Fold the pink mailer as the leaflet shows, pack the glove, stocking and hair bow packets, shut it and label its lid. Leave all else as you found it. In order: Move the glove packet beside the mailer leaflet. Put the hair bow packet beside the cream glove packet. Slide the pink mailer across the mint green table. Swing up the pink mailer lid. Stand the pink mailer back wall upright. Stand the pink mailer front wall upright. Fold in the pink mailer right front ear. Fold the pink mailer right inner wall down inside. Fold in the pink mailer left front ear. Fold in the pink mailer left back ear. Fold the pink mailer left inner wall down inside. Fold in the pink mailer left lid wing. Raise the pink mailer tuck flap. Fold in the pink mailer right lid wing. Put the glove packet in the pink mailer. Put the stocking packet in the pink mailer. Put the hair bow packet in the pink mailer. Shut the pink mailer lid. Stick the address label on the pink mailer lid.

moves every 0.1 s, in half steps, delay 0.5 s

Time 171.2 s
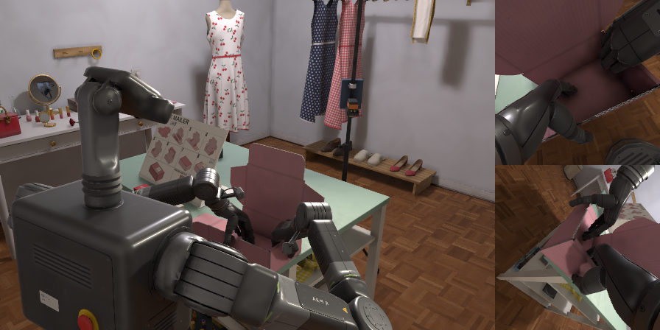C522 R533671500521593529423497564003t515542621i521560623m505560624r488561621l473563609e556647401 L497670511506595468438479425095t516507623i521396625m504397626r487395622l472398603e402641511

R492492504502500488500r501491496
R490492506496502476500
R488494506494502470500 Lr501499500
R490494504496502478500l501498500 Lm500499501
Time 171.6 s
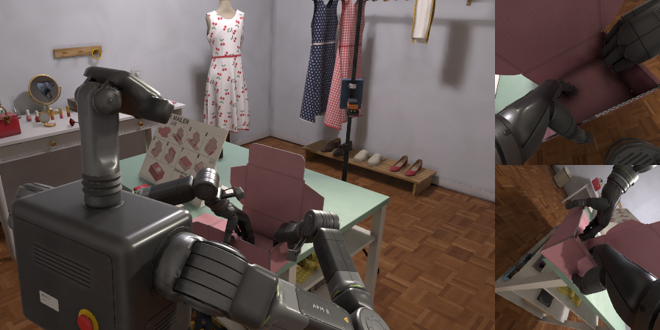C522 R533671500513592537424485563003t514542621i521560623m505560624r487562621l473564609e556649396 L497670511506595468438479425096t516507623i521396625m504397626r487395622l472398603e402641511

Lm500498501r501500501
R494494504502500496500
Rl499501500 Lm499498501
R494494504502500500500
